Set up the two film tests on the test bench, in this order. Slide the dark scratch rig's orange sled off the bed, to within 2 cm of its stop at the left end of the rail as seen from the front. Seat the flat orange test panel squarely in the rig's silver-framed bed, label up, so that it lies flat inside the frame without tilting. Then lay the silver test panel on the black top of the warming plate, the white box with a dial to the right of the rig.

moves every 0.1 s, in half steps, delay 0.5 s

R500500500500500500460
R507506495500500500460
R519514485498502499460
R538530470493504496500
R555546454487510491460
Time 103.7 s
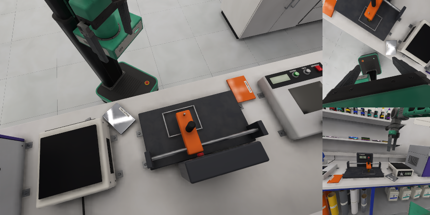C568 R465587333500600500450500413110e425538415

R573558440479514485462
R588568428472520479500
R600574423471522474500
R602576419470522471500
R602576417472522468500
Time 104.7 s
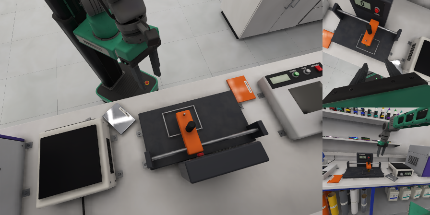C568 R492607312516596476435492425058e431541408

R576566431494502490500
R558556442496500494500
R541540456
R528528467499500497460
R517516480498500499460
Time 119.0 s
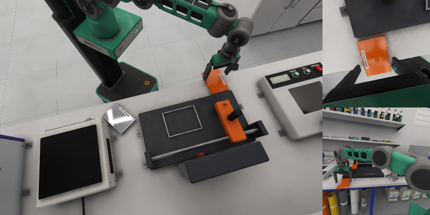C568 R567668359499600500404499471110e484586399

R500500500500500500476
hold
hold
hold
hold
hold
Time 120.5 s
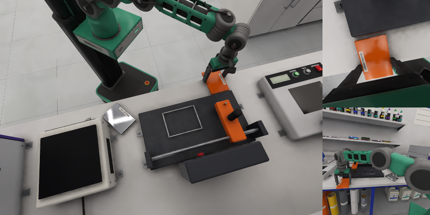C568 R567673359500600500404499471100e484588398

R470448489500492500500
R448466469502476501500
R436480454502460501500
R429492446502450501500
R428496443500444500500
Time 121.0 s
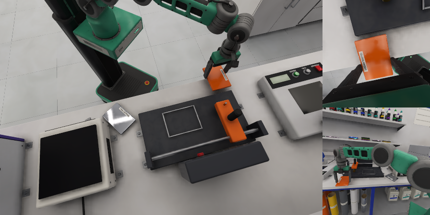C568 R566663360500600500404500471100e483583400

R428500443500442500500
R431498442499442502500
R431498442499444502500
R433498441497444501500
R436498441498444499500
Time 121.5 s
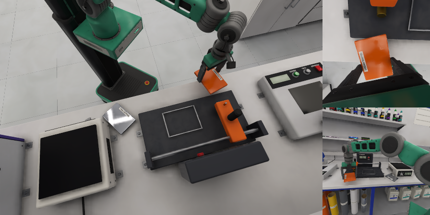C568 R553657351500600501416500446100e475572397

R438500437500442500500
R442500433500444500500
R449502429499444502500
R458500425499444502500
R465502419500442500500
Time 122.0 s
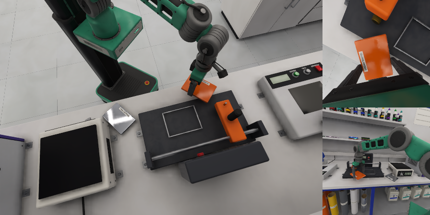C568 R536657337500600500451500413100e466566393

R468504412498446499500
R472504409498450499500
R474508410498466499500
R478512415
R482518437
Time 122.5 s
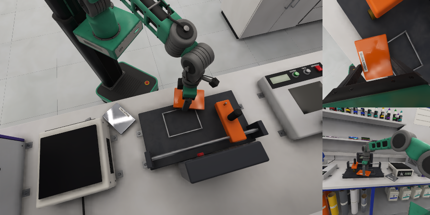C568 R524657322500600501492501400100e461567386

R490518466
R497514487
R500506496
hold
R500500500
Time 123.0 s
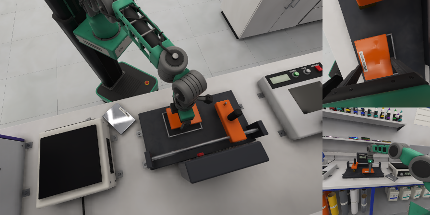C568 R517660299500600501526501404100e461581374

hold
hold
R500502500500498500500
R499506502
R499508502500498500500
R500508500
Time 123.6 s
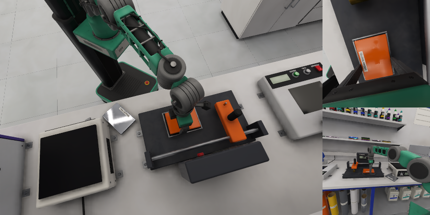C568 R516662296500600500526500403100e461586371

R500508500
R500510500
R498508499
hold
hold
hold
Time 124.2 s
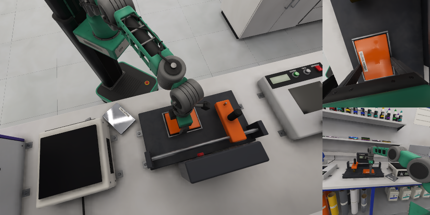C568 R516664296500600500527500404100e461586371

hold
R499500502500500500510
hold
hold
hold
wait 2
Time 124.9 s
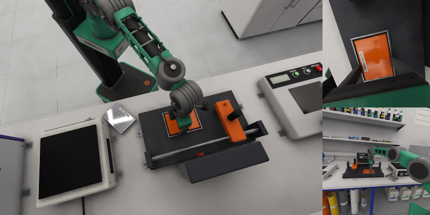C568 R516665296500600500527500404100e461587371

hold
hold
R500486500
R497468501
R483454503
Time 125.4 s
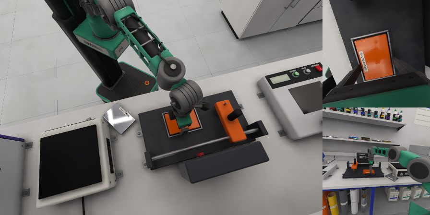C568 R516665296500600500527500404110e461586371

R461452507500506500500
R427458515499520497500
R400466521497538496500
R380474529498550495500
R373480530499556493500
R369482528498558490500
R369482528498558490500
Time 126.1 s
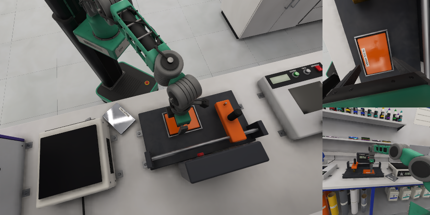C568 R513658297500600500526500404110e459580373

R369482528501558489500
R369482528501558489500
R370482526501558489500
R372484527501554489500
R380494524500540491500
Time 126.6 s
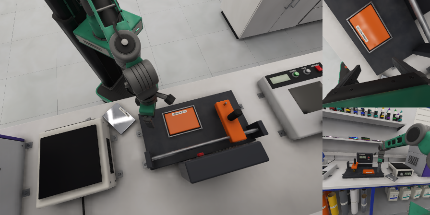C568 R485652303506600496487497401110e440557384

R394504523499522497500
R423520515
R453534510
R476556503
R491566500499500502500
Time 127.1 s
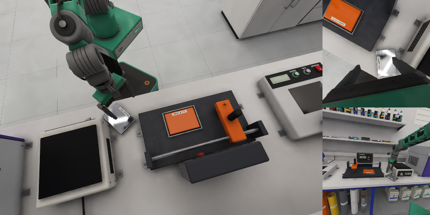C568 R454648309513599491442500419110e424546399

R500560500
R502544501
R500524500
hold
hold
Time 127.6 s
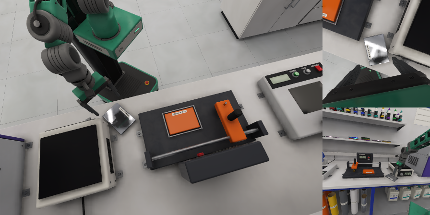C568 R437654313514598489434501425110e419545402

hold
R496508498501500503500
R492518494499500506500
R493528492501500503500
R496530494500500496500
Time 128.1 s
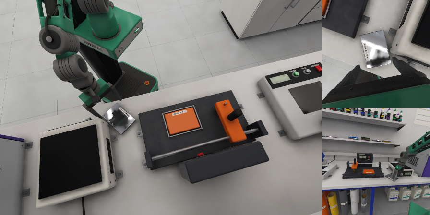C568 R437663313513598488434500425110e420547399

R499528497
R498526499
R502522501
R501518498
R500510500
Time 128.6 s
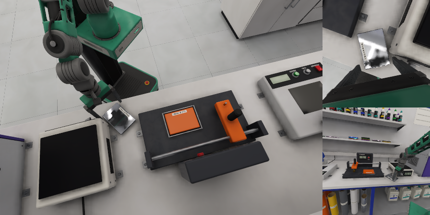C568 R436667312511599489434499425110e420548397

hold
hold
R500500500500500500476
hold
hold
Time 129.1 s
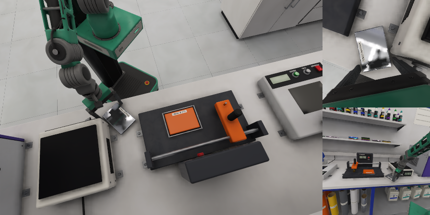C568 R436672311513598489434500425110e420550394

hold
hold
hold
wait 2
R502486501
R503470504
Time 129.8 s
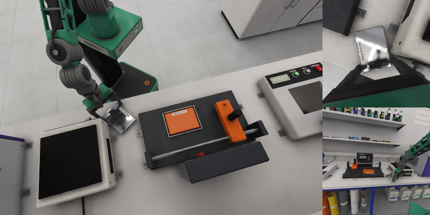C568 R436673311513598489434500425101e420550393

R504442504
R504420509
R506394510
R506380510
R498380499500504500500
R488392485503508499500
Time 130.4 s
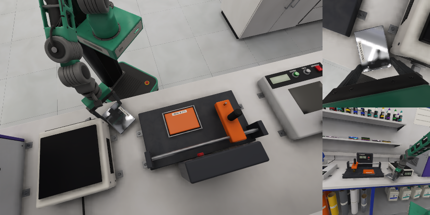C568 R436669312513599489434500425100e420549395

R472420461503516499500
R460444437500526500500
R448474417498536499500
R442492406498542499500
R439502399498544499500
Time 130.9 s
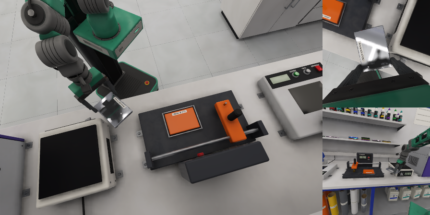C568 R436644313513598488433499426100e419543406

R439506395497544501500
R437506394497544501500
R439508395497540501500
R442516403497528501500
R448526417497514501500
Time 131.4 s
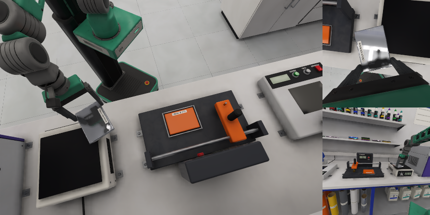C568 R426635296510599486416501445100e417545397

R465532446
R481534470
R495528488
R499522497
R501512498
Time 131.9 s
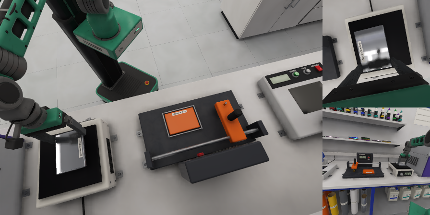C568 R411638272505599485404501473100e413558377

R500504500
hold
hold
R500502500500500500510
hold
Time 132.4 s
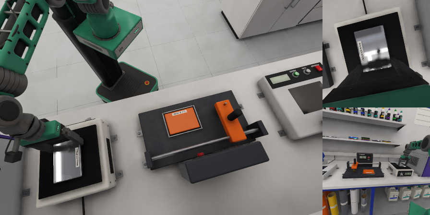C568 R408645266505599484404500474100e411566369

hold
hold
R500500500
hold
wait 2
R500486500
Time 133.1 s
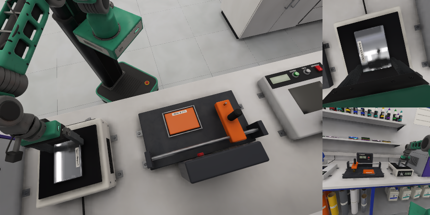C568 R408645266505599483404500474100e411566369

R501470503
R500450509
R501442521
R503438542
R505440561
R507444571
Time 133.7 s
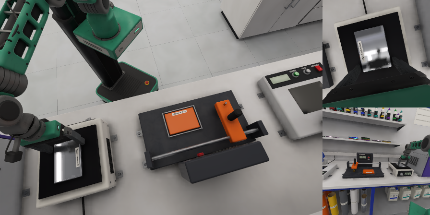C568 R408644266505599483404500474110e411566369

R506454568
R504470554
R501480538
R501490521
hold
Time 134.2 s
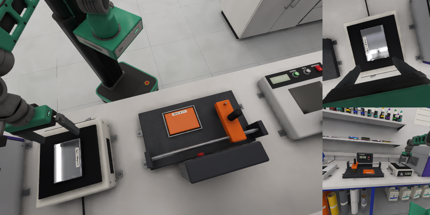C568 R408630275505598483404500474110e412558377

hold
hold
hold
hold
hold
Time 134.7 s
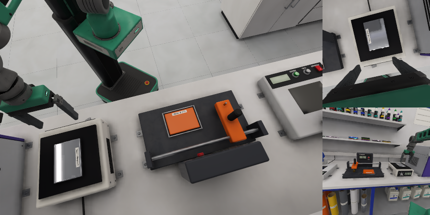C568 R409624285505598483404500474110e413549389

hold
hold
hold
hold
hold
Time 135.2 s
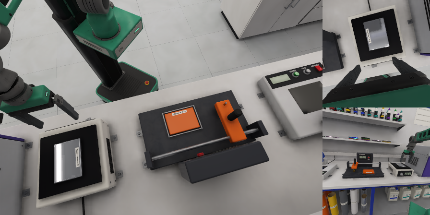C568 R409624285505599483404500474110e413549388

hold
hold
hold
hold
hold
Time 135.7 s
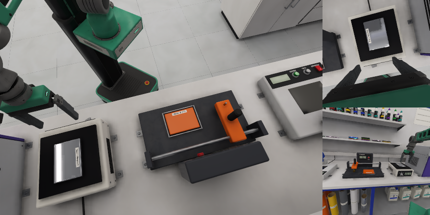C568 R409624285505599483404500474110e413549388

done
